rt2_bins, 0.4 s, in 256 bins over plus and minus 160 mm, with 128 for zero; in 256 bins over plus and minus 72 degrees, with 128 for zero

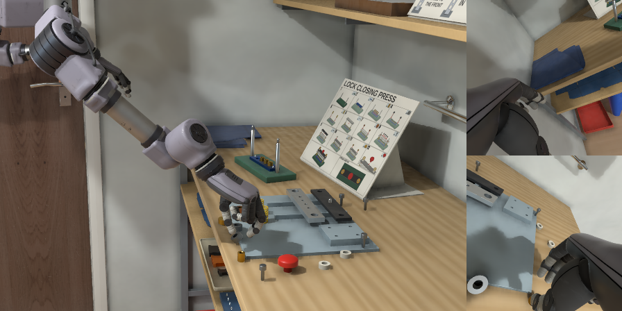R 279 -715 67, 2 -2 -100, 79 -61 3, 24, tips 15 27 124, 22 66 125, 5 67 125, -11 40 66, -27 37 59. L 320 340 175, 0 0 -100, -100 0 0, 96, tips 15 12 123, 26 -105 124, 5 -106 125, -16 -106 122, -40 -102 103. Base. Camera -332 -1855 589, 44 86 -27, 89 -46 1

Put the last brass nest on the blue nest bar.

0 121 118 115 128 128 125 190 128 128 128 128 128 128 128 128 128 128 128 128 128 128 128 128 128 128 128 128 128 0 128 128 128 128 128 128 128 128 128 128 128 128 128 128 128 128 128 128
